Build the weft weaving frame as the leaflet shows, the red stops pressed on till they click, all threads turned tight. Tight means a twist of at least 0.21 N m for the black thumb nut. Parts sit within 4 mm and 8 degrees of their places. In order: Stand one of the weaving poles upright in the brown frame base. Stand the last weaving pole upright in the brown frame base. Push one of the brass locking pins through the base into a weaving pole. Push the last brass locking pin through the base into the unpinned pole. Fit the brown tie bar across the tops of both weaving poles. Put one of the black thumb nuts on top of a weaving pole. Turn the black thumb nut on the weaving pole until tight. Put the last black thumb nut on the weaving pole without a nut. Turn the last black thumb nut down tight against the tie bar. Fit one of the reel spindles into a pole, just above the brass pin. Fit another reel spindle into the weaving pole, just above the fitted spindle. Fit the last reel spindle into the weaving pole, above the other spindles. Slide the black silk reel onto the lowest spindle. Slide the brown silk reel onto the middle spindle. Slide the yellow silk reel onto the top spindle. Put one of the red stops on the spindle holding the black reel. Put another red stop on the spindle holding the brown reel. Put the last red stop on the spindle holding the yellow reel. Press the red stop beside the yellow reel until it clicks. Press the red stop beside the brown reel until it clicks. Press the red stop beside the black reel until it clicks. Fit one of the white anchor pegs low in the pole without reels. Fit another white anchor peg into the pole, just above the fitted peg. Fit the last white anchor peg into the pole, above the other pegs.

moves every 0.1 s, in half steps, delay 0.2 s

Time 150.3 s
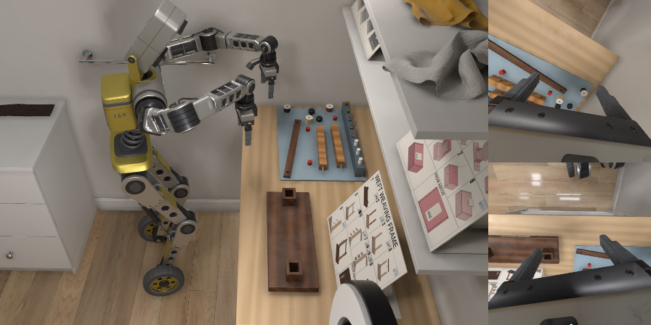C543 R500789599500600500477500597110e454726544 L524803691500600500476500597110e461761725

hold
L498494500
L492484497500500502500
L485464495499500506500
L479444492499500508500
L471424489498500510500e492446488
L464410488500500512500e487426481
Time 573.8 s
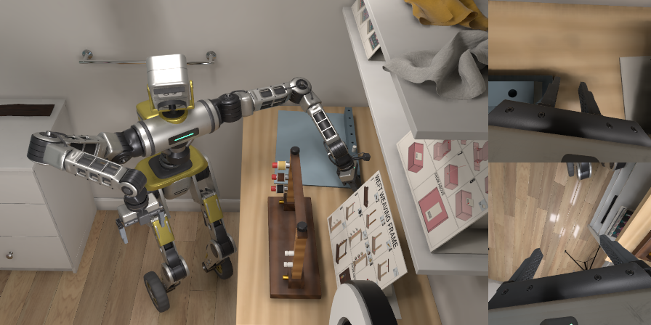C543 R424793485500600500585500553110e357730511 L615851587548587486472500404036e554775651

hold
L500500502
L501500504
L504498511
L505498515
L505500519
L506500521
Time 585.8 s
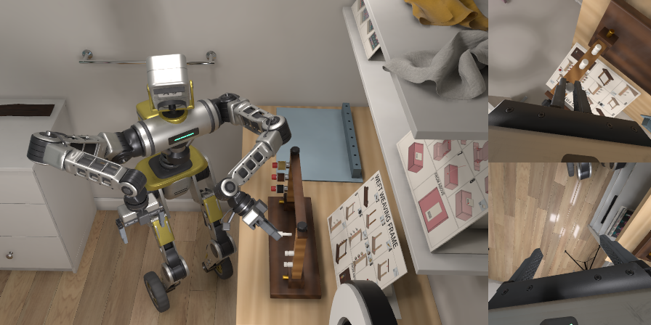C543 R424793485500600500585500553110e357730511 L528795481574558465502550587015e526755560

L505510495
L504504499
hold
hold
hold
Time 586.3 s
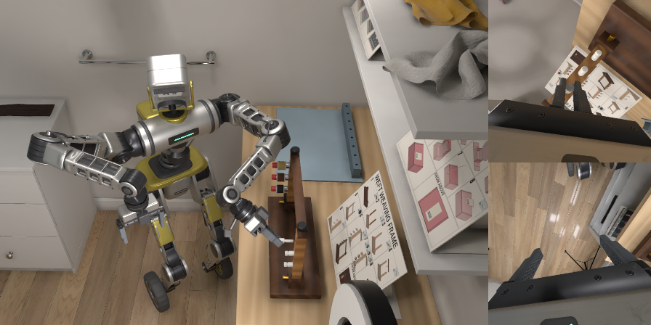C543 R424793485500600500585500553110e357730511 L529798480573558465502550587015e526756560

hold
L502500498
L504500499
L506500499
L506500499
L506500499
L508500499
L510500500
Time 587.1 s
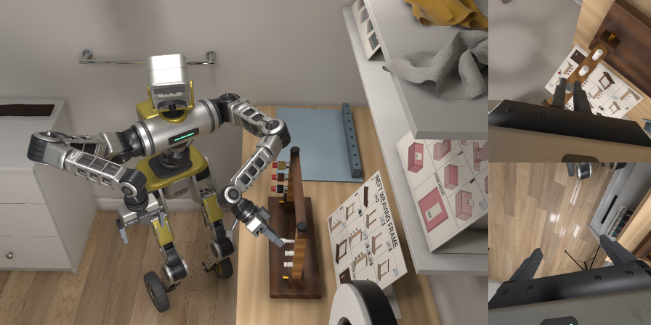C543 R424793485500600500585500553110e357730511 L530798479573558465502550587015e527756560

L510500500
L496500499
L492500501
hold
hold
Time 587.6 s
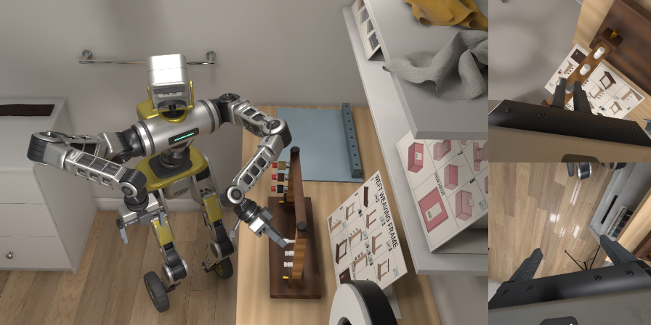C543 R424793485500600500585500553110e357730511 L531798479573558465502550587015e527756560

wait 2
L502500500
L506500499
L510500500
L510500500
L510500500
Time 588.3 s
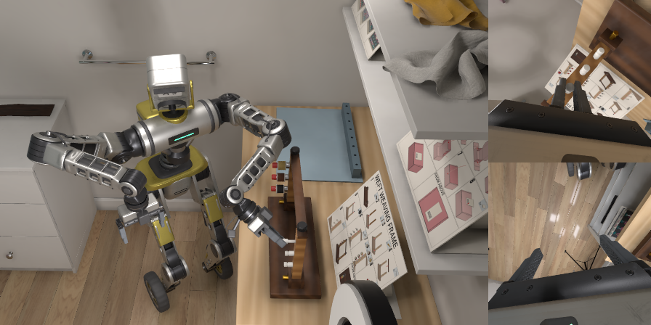C543 R424793485500600500585500553110e357730511 L532798479574558465502550587015e528756560

L510500500
L510500500
L510500500
L511500498
L511500498
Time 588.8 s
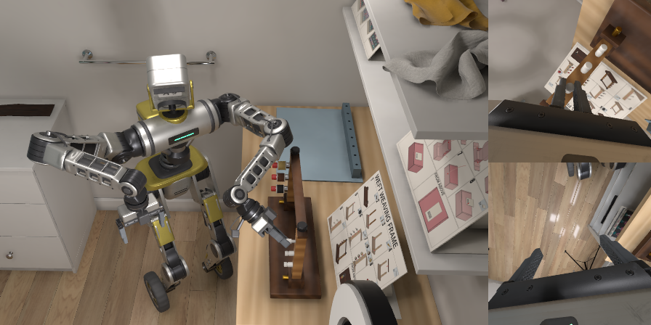C543 R424793485500600500585500553110e357730511 L535798479573558465502550587015e529757561

L510500500
L510500500
L508500499
hold
hold
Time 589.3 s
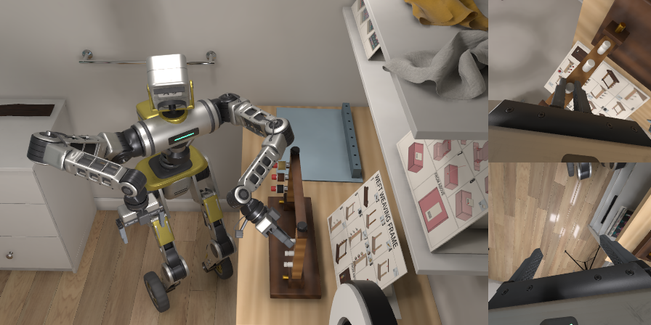C543 R424793485500600500585500553110e357730511 L538798479574558465502550587015e530757562

L500500500500500500540
L500500500500500500540
L500500500500500500540
L500500500500500500522
hold
hold
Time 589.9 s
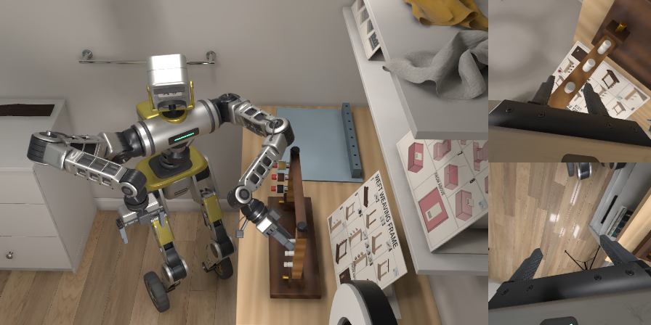C543 R424793485500600500585500553110e357730511 L538798479573558465502550587057e530757562

L498500500
L492498501
L481496503
L468492507
L456488509
L442482508
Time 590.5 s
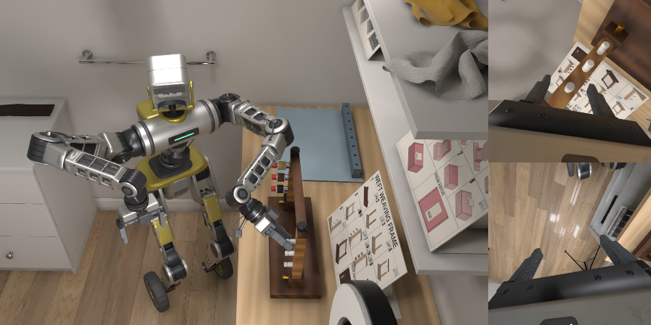C543 R424793485500600500585500553110e357730511 L535798479573558465502550587070e529756561

L430476506
L422468505
L422464505
L430466504
L445472501
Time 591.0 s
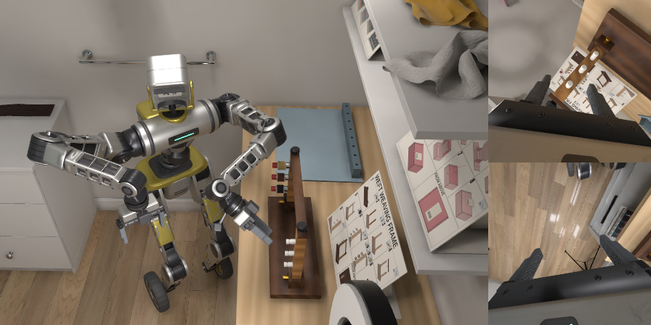C543 R424793485500600500585500553110e357730511 L517791481573558465502550587070e519752557

L464482500
L480490500
L492496501
hold
hold
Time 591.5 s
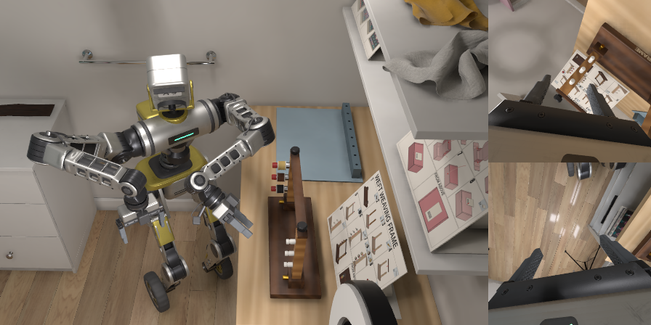C543 R424793485500600500585500553110e357730511 L505785481573558465502550587070e513749555

hold
hold
hold
hold
hold
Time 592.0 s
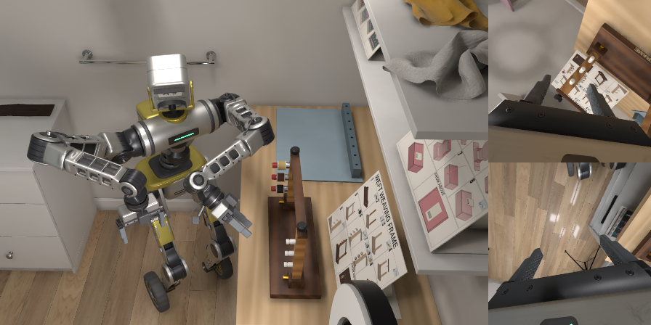C543 R424793485500600500585500553110e357730511 L505785481573558465502550587070e513749555

hold
hold
hold
hold
hold
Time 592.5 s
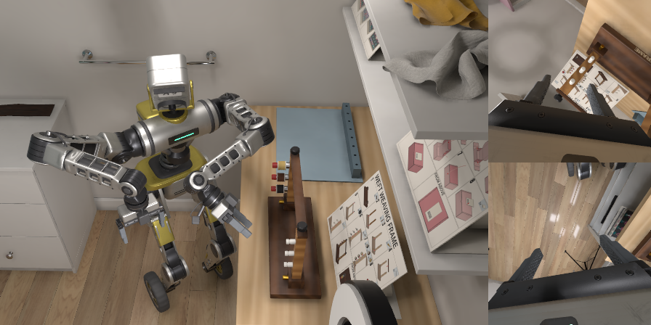C543 R424793485500600500585500553110e357730511 L505785481573558465502550587070e513749555

done
